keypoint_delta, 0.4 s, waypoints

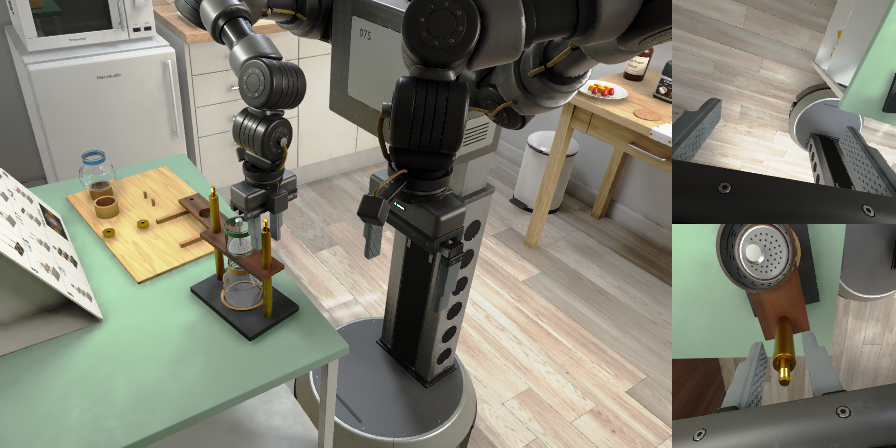R -99 611 831, 0 100 0, 71 0 70, 33. L 104 440 537, 0 100 0, -61 0 79, 110. Base. Camera 820, 3 57 82, 100 -5 0

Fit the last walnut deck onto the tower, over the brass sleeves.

R492464507500499499500500499 L500499501 B500500500
